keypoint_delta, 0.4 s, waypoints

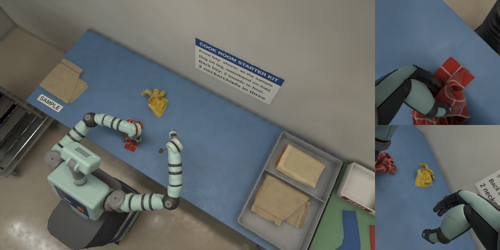R -117 1505 461, 0 100 0, -8 0 100, 39, tips 13 13 104, 18 64 105, 3 66 106. L -397 1652 515, -64 71 29, -64 -71 29, 37, tips 12 -15 104, 18 -64 105, 4 -64 106. Base. Camera 1707, -2 94 34, 100 2 0

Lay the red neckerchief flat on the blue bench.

R500500500500500504501500495t500500500i500501500m500500500 L478500509497496501502502498t500500500i500500500m500500500 B500500500
